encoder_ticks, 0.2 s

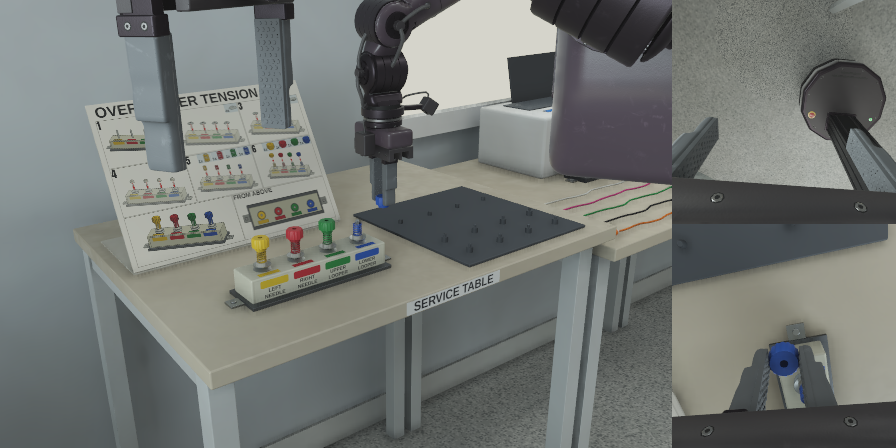R joints 109 52 -128 107 -65 5 -92, 449 -271 959, 0 0 -100, -81 59 0, 25. L joints 28 137 -10 130 -78 47 119, 286 393 1221, 0 0 -100, 0 -100 0, 110. Torso joints 806. Base. Camera 37 742 1308, 42 -84 -34, -90 -43 -3
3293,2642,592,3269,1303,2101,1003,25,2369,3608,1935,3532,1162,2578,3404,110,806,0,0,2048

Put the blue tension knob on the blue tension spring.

3284,2589,614,3255,1303,2116,745,0,2370,3607,1934,3533,1162,2577,3405,110,807,0,0,2048
